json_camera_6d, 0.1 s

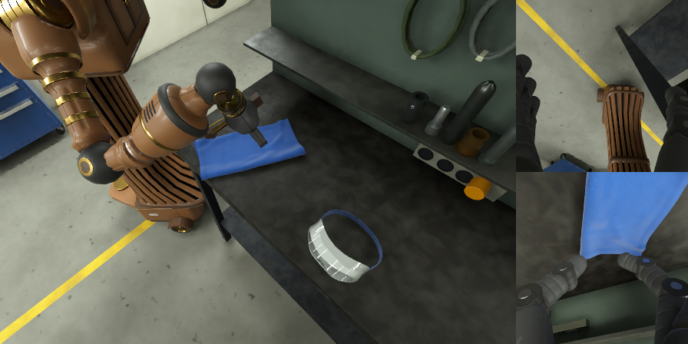R -3 -99 739, 33 29 90, -51 -75 43, 30, tips 0 -25 145, 23 103 129, 0 23 146, -23 102 130. L 171 -592 1091, 7 56 83, -2 83 -56, 126, tips 0 76 145, 23 -74 147, 0 -74 147, -23 -74 147. Camera 696, -7 -56 -83
{"right": {"position": [-0.003, -0.099, 0.739], "rotation": [-0.797, 0.595, 0.100, -0.506, -0.750, 0.425], "gripper": 0.030, "thumb": [0.000, -0.025, 0.145], "index": [0.023, 0.103, 0.129], "middle": [0.000, 0.023, 0.146], "ring": [-0.023, 0.102, 0.130]}, "left": {"position": [0.171, -0.592, 1.091], "rotation": [0.997, -0.022, -0.070, -0.021, 0.829, -0.558], "gripper": 0.126, "thumb": [0.000, 0.076, 0.145], "index": [0.023, -0.074, 0.147], "middle": [0.000, -0.074, 0.147], "ring": [-0.023, -0.074, 0.147]}}

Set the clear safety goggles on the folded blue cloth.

{"right": {"position": [-0.020, -0.076, 0.721], "rotation": [-0.683, 0.730, -0.029, -0.678, -0.618, 0.398], "gripper": 0.031, "thumb": [0.000, -0.025, 0.145], "index": [0.023, 0.103, 0.129], "middle": [0.000, 0.023, 0.146], "ring": [-0.023, 0.103, 0.129]}, "left": {"position": [0.172, -0.593, 1.092], "rotation": [0.997, -0.022, -0.070, -0.021, 0.829, -0.559], "gripper": 0.126, "thumb": [0.000, 0.076, 0.145], "index": [0.023, -0.074, 0.147], "middle": [0.000, -0.074, 0.147], "ring": [-0.023, -0.074, 0.147]}}
